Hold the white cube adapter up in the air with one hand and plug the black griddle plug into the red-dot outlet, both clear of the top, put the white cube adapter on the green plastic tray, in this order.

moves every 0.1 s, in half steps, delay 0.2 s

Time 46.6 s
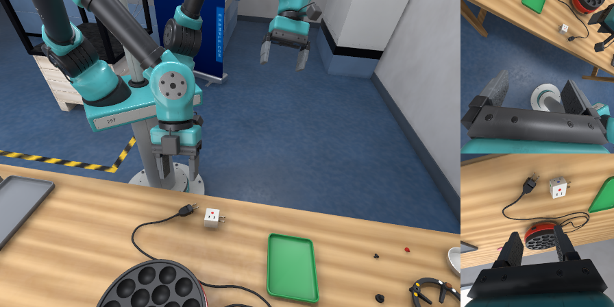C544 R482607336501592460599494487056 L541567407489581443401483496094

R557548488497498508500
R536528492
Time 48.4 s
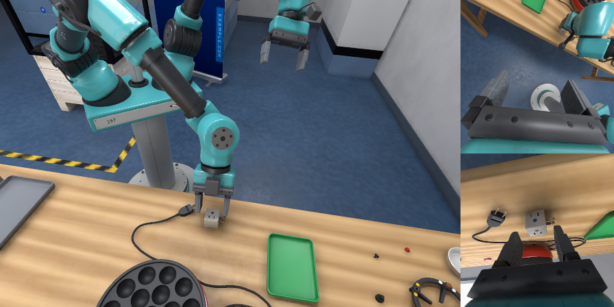C544 R496633331494590458599501488056 L541567407489581443401483496094

R500506497
hold
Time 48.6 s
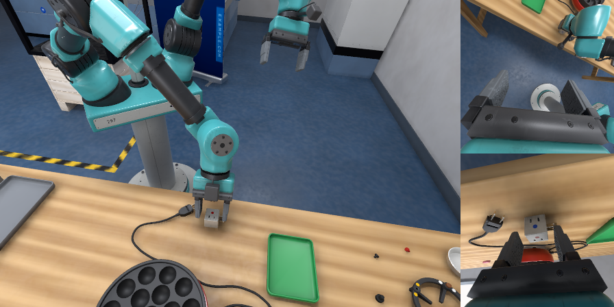C544 R495635330495590458599500488056 L541567407489581443401483496094

hold
R500500500500500500470
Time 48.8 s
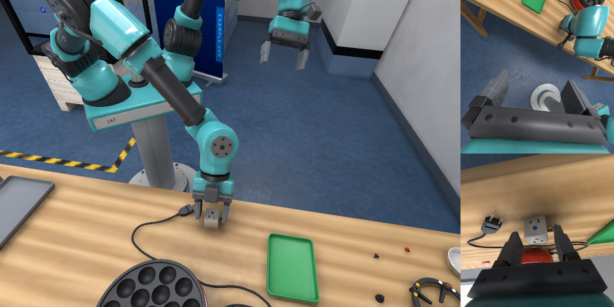C544 R495635330495590458599500488056 L541567407489581443401483496094

hold
hold
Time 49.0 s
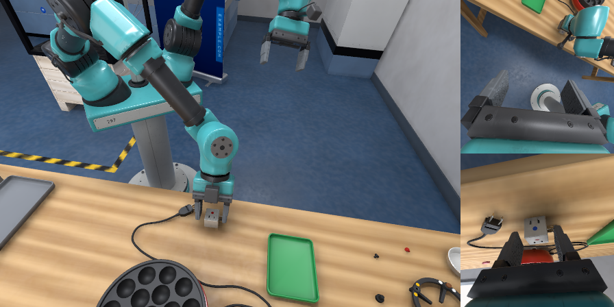C544 R495635330495590458599500488056 L541567407489581443401483496094

hold
hold
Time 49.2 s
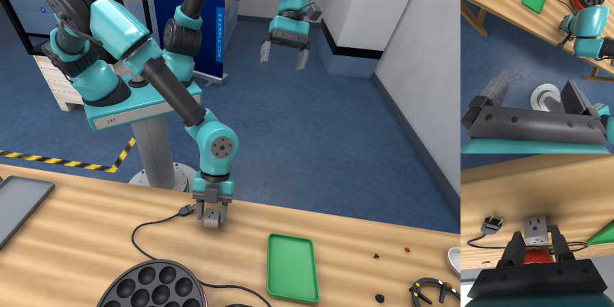C544 R495635330495590458599500488038 L541567407489581443401483496094

hold
hold
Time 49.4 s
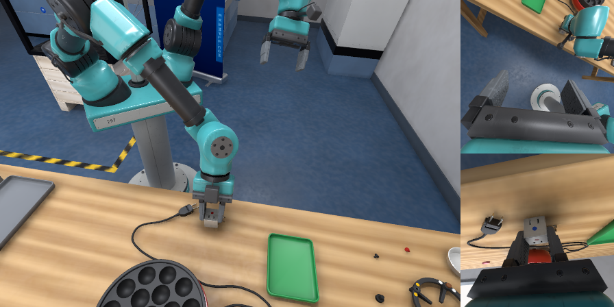C544 R495635330495590458599500488034 L541567407489581443401483496094

hold
R500492500 L496506489496506502462
R500480500 L489514474494512505500
R500468503506498499500 L481528456489522512500
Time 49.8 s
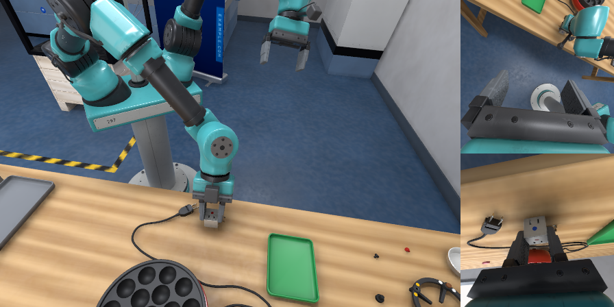C544 R495635330495590458599500488034 L541567407488581442401483497094

R502456507512496497500 L471538438482532514500
R502450514522492491500 L467544425478540516500
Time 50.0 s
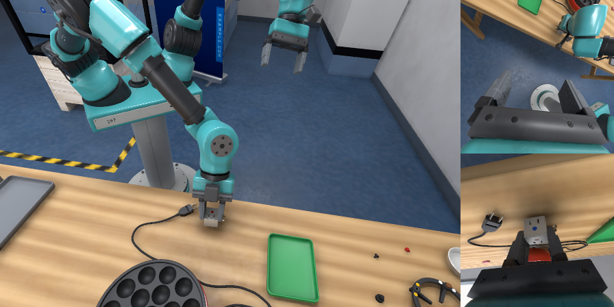C544 R495632330495591458599500489034 L539569403483579441402481503076

R502450521530486487500 L463544419476542519500
R502452524534482481500 L463548417477544520500
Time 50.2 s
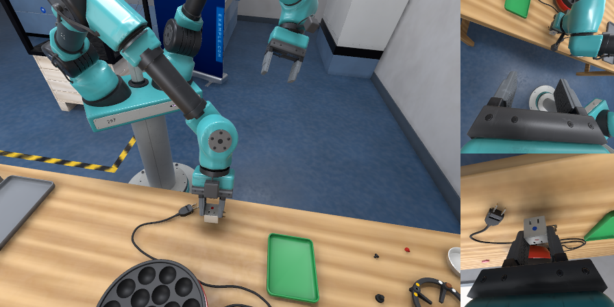C544 R496627331497593463600499491034 L536574396471573438404476517058

R505452526535480474500 L463548419476544519500
R507450528531478466500 L462550418474544521500
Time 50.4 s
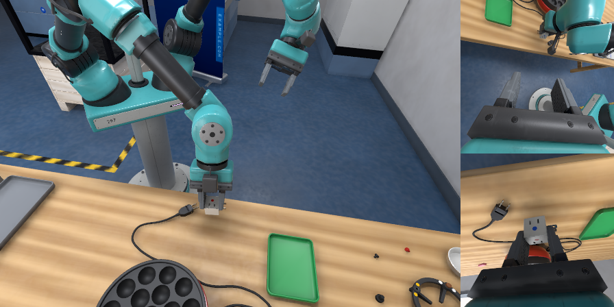C544 R496622334505597474600494496034 L532578387456565438410472534056

R507450528525480461500 L464548422474542521500
R506448525515482456500 L463548419474544521500
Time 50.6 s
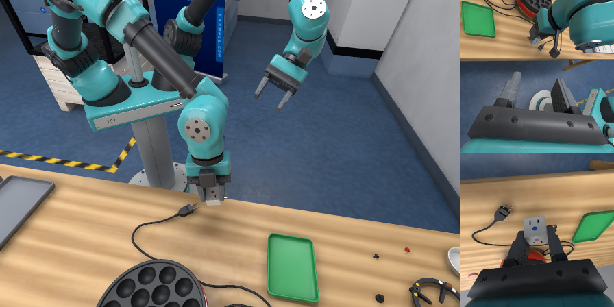C544 R496617337517598487599483502034 L528584378442556441420470551056

R508448523509484454500 L465546423476542519500
R507450520504486455500 L463546427478540519500
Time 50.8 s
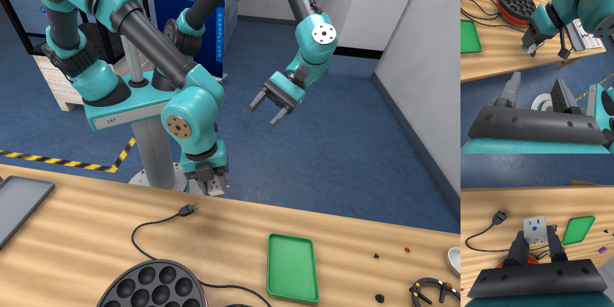C544 R497611340532595496594468507034 L524589370429546447431470566056

R504456518499490459500 L461542435481534516500
R502468511497496470500 L460534450486524512500
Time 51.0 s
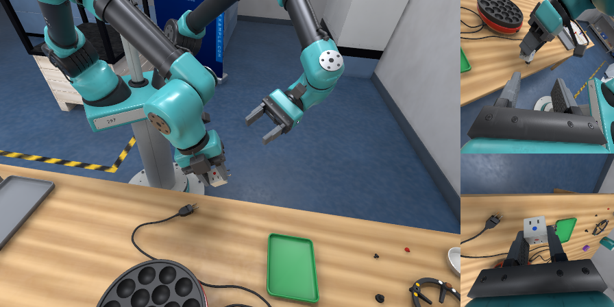C544 R498606342548588501587452512034 L520594361418536455445472579056

R501482506498498483500 L464524465491514508500
R500492503 L476514482
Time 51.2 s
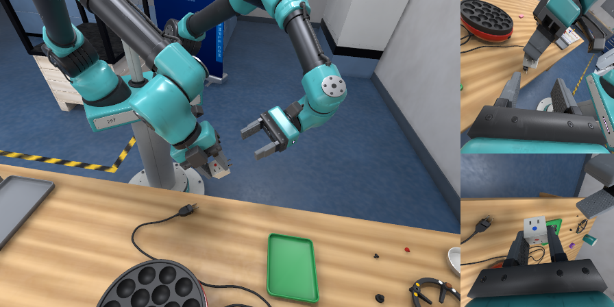C544 R499601344560580501579441515034 L516598355412529464456475586056

R500498500500500497500 L486506492
R500500500 L492500497500500500500
